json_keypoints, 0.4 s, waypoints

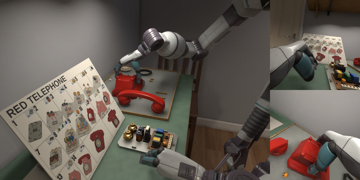R 624 -413 81, 3 -2 -100, 80 -60 4, 95, tips 21 -1 153, 30 114 155, 6 114 154. L 728 122 56, 25 -82 -52, -81 11 -57, 0, tips 29 -54 100, 26 -59 153, 8 -54 93. Base. Camera 924 523 503, -31 -84 -44, -94 34 1
{"right": {"points": [620.2, -410.3, 200.7, 578.0, -378.6, 78.5, 669.8, -447.5, 83.0], "thumb": [21.4, -1.3, 153.0], "index": [30.1, 114.1, 154.7], "middle": [6.0, 113.9, 154.3]}, "left": {"points": [698.3, 220.0, 118.3, 720.0, 123.1, 50.2, 736.3, 120.8, 61.6], "thumb": [29.5, -53.5, 100.2], "index": [26.1, -59.0, 153.3], "middle": [8.4, -54.0, 93.3]}, "base": [0.0, 0.0, 0.000]}

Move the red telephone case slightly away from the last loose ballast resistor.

{"right": {"points": [620.2, -410.3, 200.6, 585.4, -384.3, 78.8, 662.2, -441.9, 82.5], "thumb": [22.4, 21.0, 154.0], "index": [29.1, 100.7, 155.6], "middle": [6.0, 106.6, 154.3]}, "left": {"points": [698.3, 220.0, 118.2, 720.0, 123.1, 50.1, 736.3, 120.8, 61.5], "thumb": [29.6, -55.1, 100.1], "index": [25.5, -59.8, 153.6], "middle": [8.3, -54.0, 93.2]}, "base": [0.2, 0.0, 0.000]}
